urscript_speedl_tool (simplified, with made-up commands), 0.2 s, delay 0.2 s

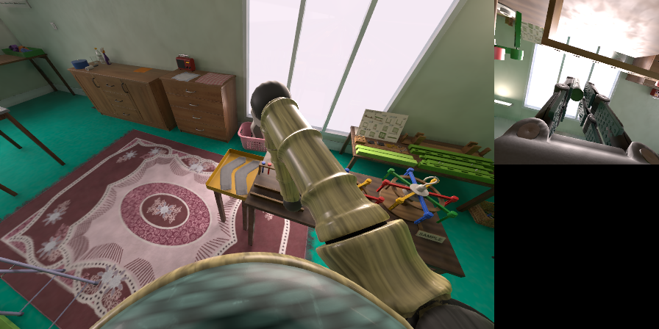R 296 707 623, 36 12 92, -93 -1 36, 20. Base. Head -8 46. Camera 872, 0 72 69, 100 0 0

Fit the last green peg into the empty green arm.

speedl(in_tool([-0.042, -0.038, 0.016, 0.14, 0.05, 0.05]), a=5)
rq_move(255)
set_base([0.000, 0.000, 0.00])
set_head([0.00, 0.00])
